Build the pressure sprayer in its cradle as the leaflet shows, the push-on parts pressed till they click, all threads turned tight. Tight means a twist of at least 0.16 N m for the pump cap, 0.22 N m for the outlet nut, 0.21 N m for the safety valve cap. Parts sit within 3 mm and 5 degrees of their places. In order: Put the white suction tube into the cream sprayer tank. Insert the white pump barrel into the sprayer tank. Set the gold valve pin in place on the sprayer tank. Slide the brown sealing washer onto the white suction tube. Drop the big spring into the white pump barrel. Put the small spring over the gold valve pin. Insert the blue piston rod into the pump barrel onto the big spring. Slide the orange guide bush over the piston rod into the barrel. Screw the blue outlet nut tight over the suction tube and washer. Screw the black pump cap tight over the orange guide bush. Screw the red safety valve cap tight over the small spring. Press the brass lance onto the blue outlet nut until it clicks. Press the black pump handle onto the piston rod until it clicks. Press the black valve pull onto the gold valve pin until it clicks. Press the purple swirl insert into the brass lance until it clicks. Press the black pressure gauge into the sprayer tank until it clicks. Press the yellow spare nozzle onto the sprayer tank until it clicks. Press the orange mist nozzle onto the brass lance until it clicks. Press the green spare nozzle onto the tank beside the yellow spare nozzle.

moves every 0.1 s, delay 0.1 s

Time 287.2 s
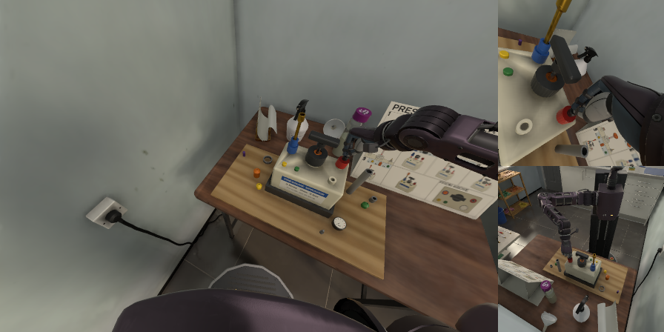C553 R567594332500600501486499599000t513537603i520542605m504540604r492534549l482533545e608541254

Ri499495498r500501500l500501501
R501512501t500506498i498496498r500500501
R502512501t500507498
Rt501509497i498496499m500497499
R501513501t501510496i498495498m499496498r500501499l500500499
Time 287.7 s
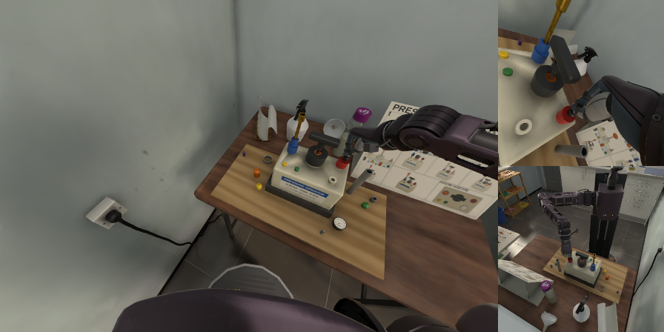C553 R568594332500600501486499599000t513537604i520541605m505540604r492535549l482534545e609541253

R500513501t501511496
R499513501t501513495i498493497m499495497
R499512501r499500499l500501499
hold
R501512502r500501499
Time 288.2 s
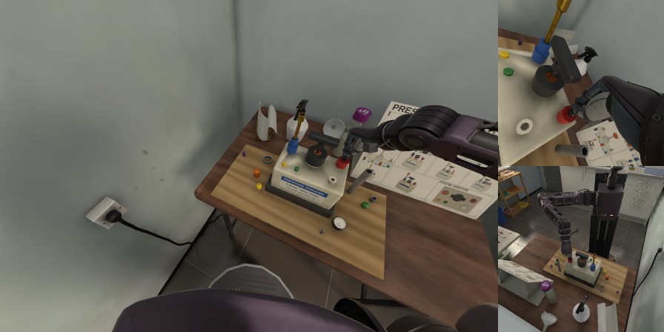C553 R567594332500600501486499599000t513538603i520542605m504539604r491536548l482535544e608541254

Rl500500499
hold
Rr500500499
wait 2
R501512501
hold
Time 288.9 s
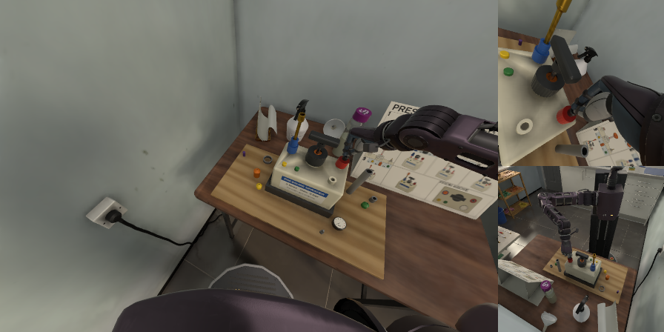C553 R567594332500600501486499599000t513538603i520542605m504539604r492536547l481535543e608541254

hold
R501512501t501506498m500497499
Rt500504499i498494498m501498500r500499502l501499502
R500512502r500499503
R500512503i498495498l501499502
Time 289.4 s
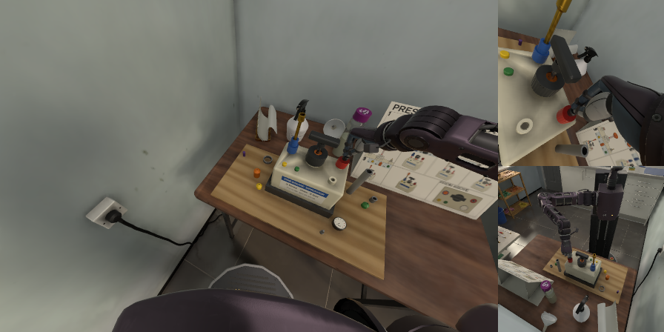C553 R568594332500600501486499599000t514538604i520542606m505539604r492535548l482534544e608541253

R499512504t500503498i499496498m500499499l500500502
R500512502t500504499r500499502
Rt500507498i499496499l500500501
R501512500t501512496i498495498m499496498r500500499
Rt501511496i498495498m499496498l500500499
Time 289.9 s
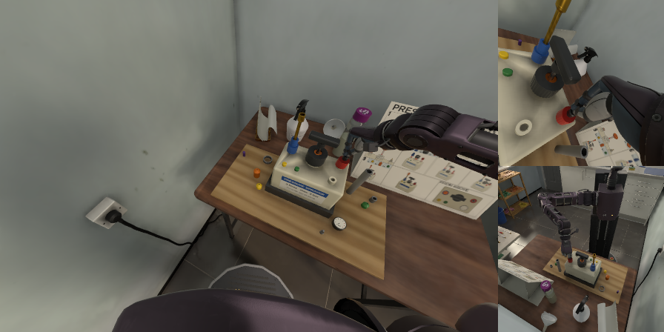C553 R567594332500600501486499599000t513537604i520541605m505540604r492535551l482534546e608541254

Rt501510496l500500498
Rt501511496r500501498
Ri498493497l500501499
R500512501l500501499
Rt501510496
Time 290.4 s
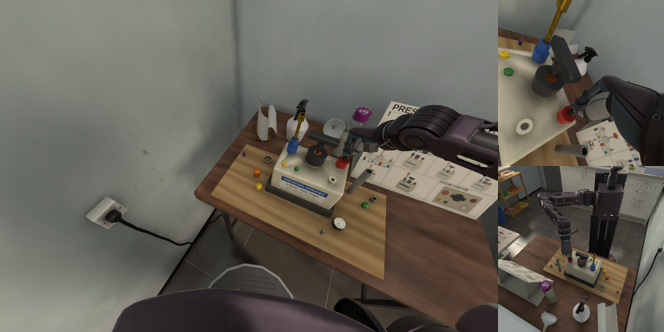C553 R567594332500600501486499599000t513539603i521541605m504539604r492536548l481535544e608541254

R499513501
R499513500
hold
R500512502t501510495m500496497
R501512504i497493497r499500499
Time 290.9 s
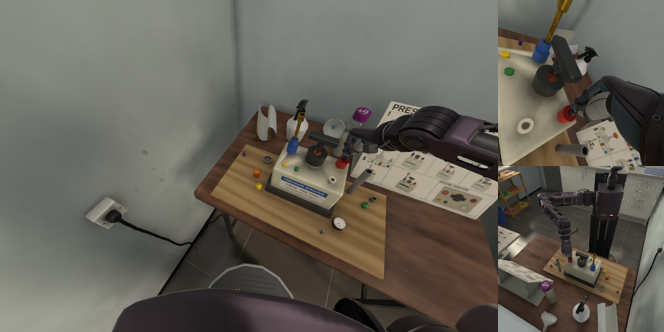C553 R567594331500600501486499599000t513539603i521542605m504539604r492536548l481535543e608541253

R502512505
R502512504t501510496i497492497m500495498
R501512502t501509497i497494498m500496499
R500512501t501511496i497493497m500496498
hold
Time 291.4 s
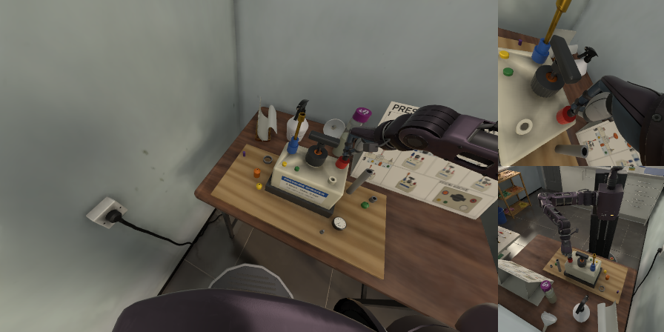C553 R568594332500600501486499599000t513539603i520542605m504539604r491536547l481535543e608541254

hold
R501512501
R502512501
R502512500t501508497i498491496m500496498
Rt500503499i499493498m500498500r500500501
R501512501r500500502l501499501
R500512502i497496499m500499499l501499502
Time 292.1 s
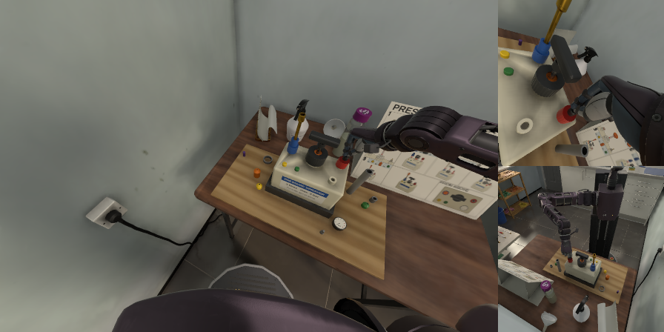C553 R568594331500600501486499599000t514540603i522541605m505539604r491536548l481535543e609542253

R498512503t500502500i497497499r500499502
R498512504t500504499i497496498
R499512503t501507497i498494497m500497498
R501512501t501509496i498493497r500500499l500500499
Rt501510496i498492497m500496498r500501498
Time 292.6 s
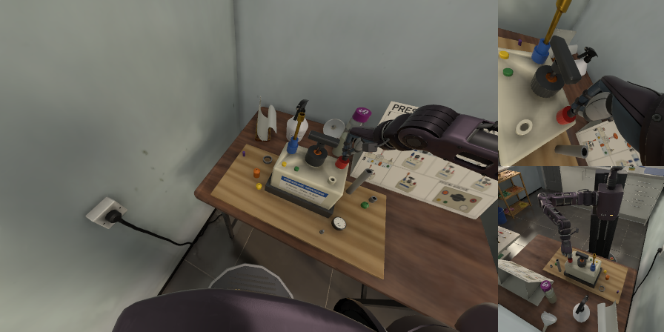C553 R567594332500600501486499599000t513539603i520542605m505539604r491535550l482534545e608541254

Rt501511496
Rt500505498m500497499l500501499
Rt500506498i497494498
Rt500507497
Rt500509496i497493497m499496498
R498513501
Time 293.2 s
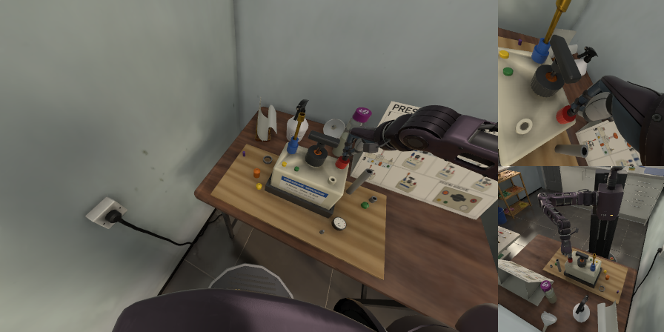C553 R567594332500600501486499599000t514539603i520543606m505539604r491536548l481535544e608542254

Rt501511496i497492497
R497513501m500496498r500500499
Rt501505498i498493497m501499499
R500513502t501506498i499494498m500498499l501500500
R503513502r500500501
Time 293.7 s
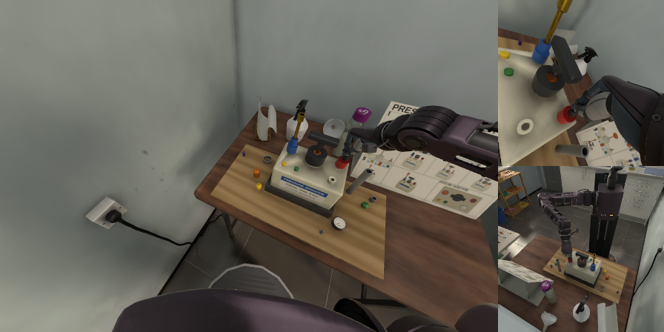C553 R567594332501600501486499599000t513540603i520542605m505539604r491536547l481535544e608542254

R504513502t501509496i498493497m500497498
R504513502t501510496m500496498r500501500
R502513502
R500513502t500506498i497492497m500497499r500500499
Rt499502500i497493498m500499500r500499501
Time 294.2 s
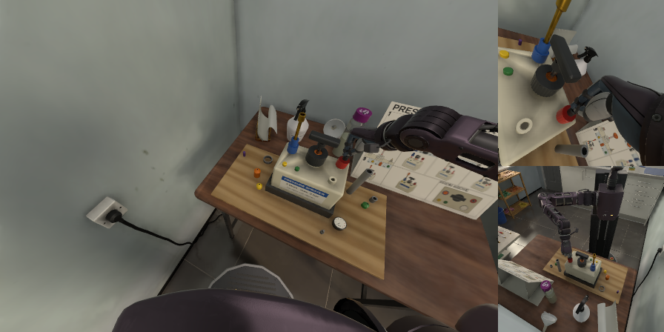C553 R568594332500600501486499599000t514540602i521542606m505539604r491536548l482535544e609542254

Rt500503499i498496498l500499501
Rt500502499r500499502l500499502
R500513501t500504498m500499499
Rt500507498i498495498m500498499
R501513500t501508497i497494497m500497498r500500499l500500499
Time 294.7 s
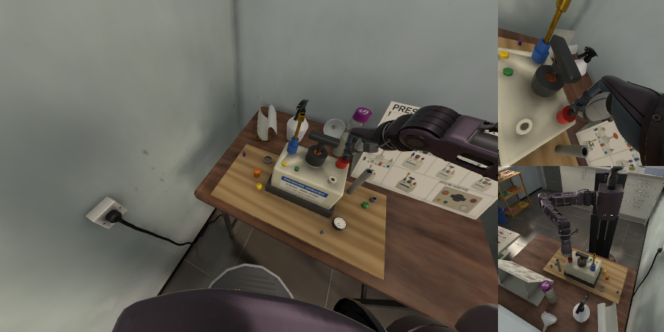C553 R567594332500600501486499599000t513539602i521541605m505539604r492535550l482534545e609542254

R501513499t501509496r500501498l500501499
R501513498t501510496i497493497l501501498
Rt500508497i498491496
R500512500t500503500i499494498m500499500
R500512503r500500501l500499501
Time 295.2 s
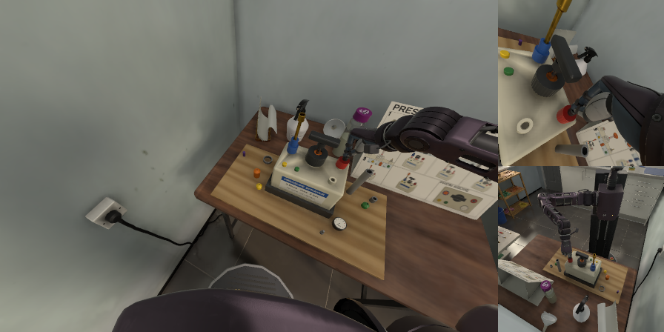C553 R568594331500600501486499599000t514540602i520541605m505539604r492536548l482535544e609542252

R499512505i497498500r500499502l500499502
R499513506t499501500i498498499m499500500
R500513504m499500500r500499502l500500502
R501513501t500504498i498496498m500499499e500501500
R501513500t501506497i498496498l501500500e501501498
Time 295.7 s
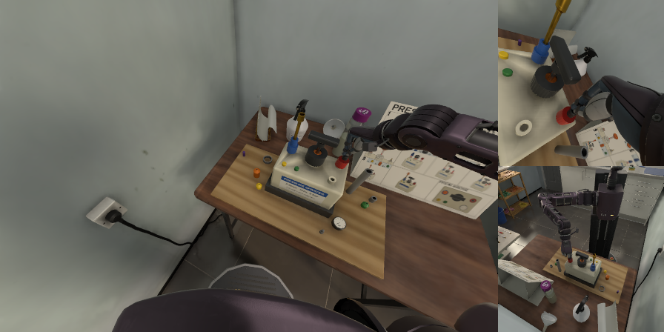C553 R567594332500600501486499599000t513539603i520541605m504539604r492535550l482534546e608541254

R501513500t501509497i498495498m500497499r500501499l500500499e501501498
Rt501511496i498493497m500496498r500501498l500500498
hold
Rt501508497i498495498m500497498r500501498l500501498
Rt500505498i498497499m500499499l500501499
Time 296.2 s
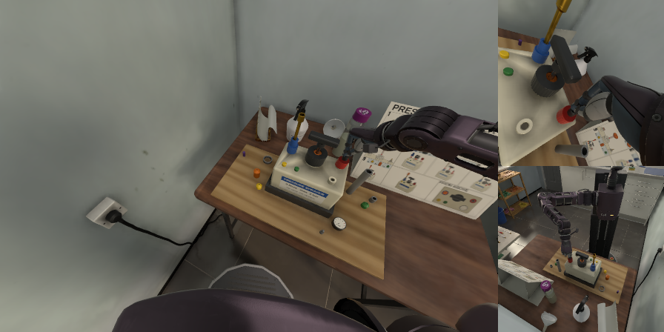C553 R567594332500600501486499599000t514540603i521540605m505539604r492536549l482534544e608541254

R498513501
Rt500508497i498494498m500497499
R499513500t501510496i497492497m499496498
R500513499
R502513500t501509496i497493497
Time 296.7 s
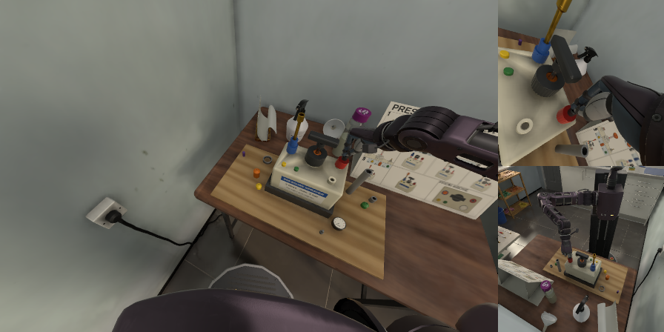C553 R567594331500600501486499599000t513541602i520542606m504539604r492536548l482535543e608541253

R503513501t501505498i498492497m500497499
R504513503t501502500i499493498m501498500r500499501l501500501
R503513504i499496499m501499500
R502513505i498498499r500499502l501499502
R500513504t499500500i498499499m500501500r500499502l500499502
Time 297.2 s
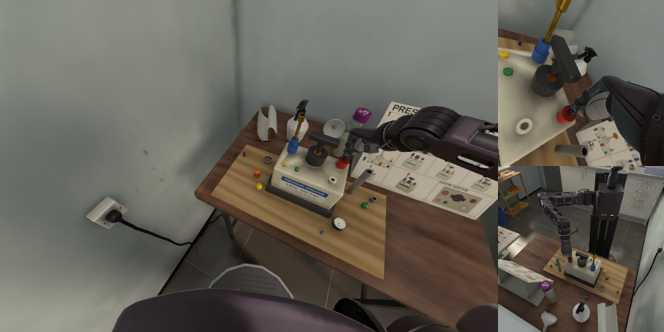C553 R568594332500600501486499599000t514540603i521542606m505539604r492535549l482535545e609541254

R499513503t499503499i498496498m500499499r500499502l500499502
R498514502t500507497i498493497m500498498r500500501l500500501
R498513501t501510496i497492497m500496498r500501499l500500499
R498513500t501511495r500500498
Rr500500498l500501498
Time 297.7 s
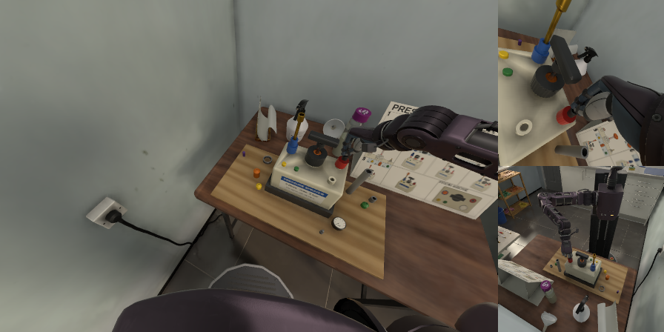C553 R567594332500600501486499599000t514541603i521543606m505538603r492535550l482534545e608541254

Rr499500498
Rl500501498
Rr500501498
hold
R497513500r500501499
R496513499
R497513498
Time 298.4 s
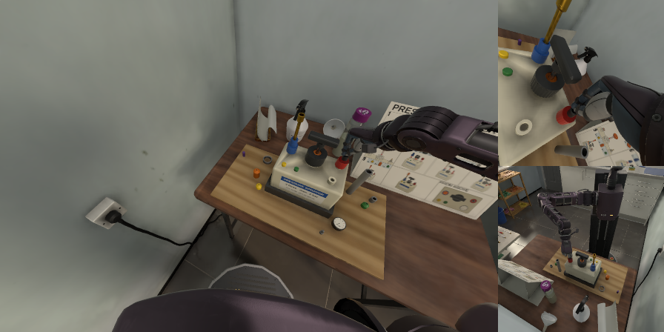C553 R567594332501600501486499599000t514541602i520543606m505538603r492536547l482535543e608541254

R498513497
R501513496
R504513497
R506512498
R507512500t500508497i497490496
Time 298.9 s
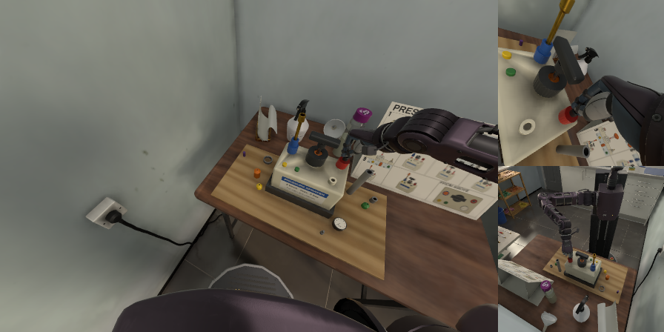C553 R567594331500600501486499599000t515542602i521544606m505538603r491536547l482535543e609542252

R507512502
R507512503
hold
R506513503
hold
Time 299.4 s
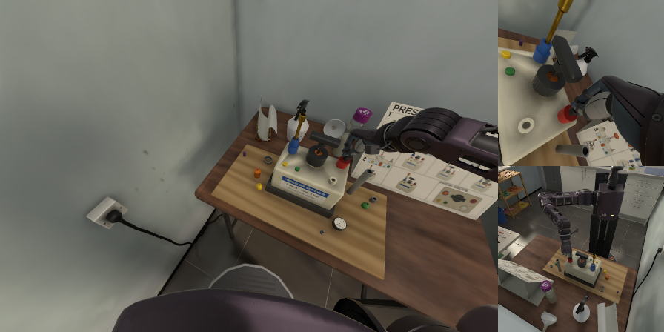C553 R568594331500600501485499599000t516543602i522545606m506538603r491536547l482535543e609542253

hold
hold
R502506500499500499500t498504498i497492497m499499499
R500499500t498492501i499501499m500508501r500500501l501498502
R500495501t497480503i499511499m501518502r500499505l500499504
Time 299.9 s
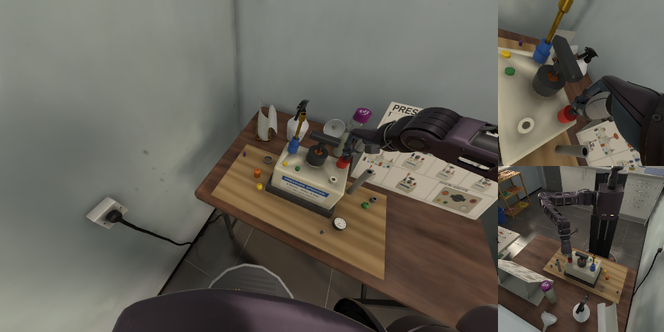C553 R568594331500600501485499599000t515543602i522545606m505538603r491536547l482535543e609542252

R499492502499501500500t498476503i500516500m501521502r500498508l500499504
R498492501i500513499m501518502l500499503
Ri499507500m499508501l500500501
R498499500l500500501
Rl501500501
